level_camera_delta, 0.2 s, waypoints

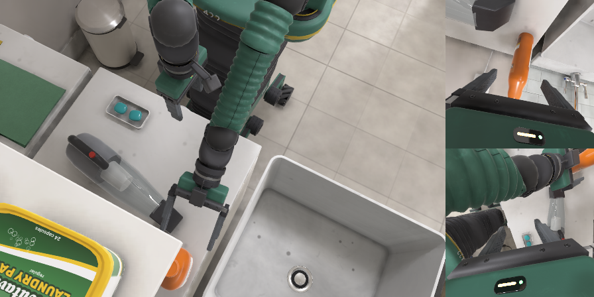R -63 726 360, 1 100 0, -51 0 -86, 72. L -66 892 87, -30 57 -77, 93 0 -36, 110. Camera 1065, 2 95 32, 100 -2 0

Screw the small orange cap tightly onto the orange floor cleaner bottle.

R500500500500500500500 L501499502501500500500
